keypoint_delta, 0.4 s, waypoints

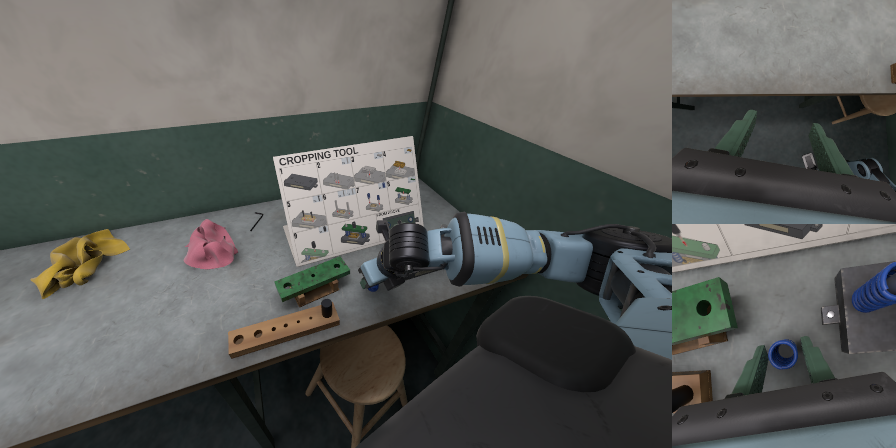R 94 517 414, -18 91 37, 90 0 44, 43. L -469 402 44, -5 89 46, 99 0 10, 68. Base. Head -32 39. Camera 548, 0 63 78, 100 0 0

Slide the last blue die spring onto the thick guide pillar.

R500500500539500519462500482 B500500500
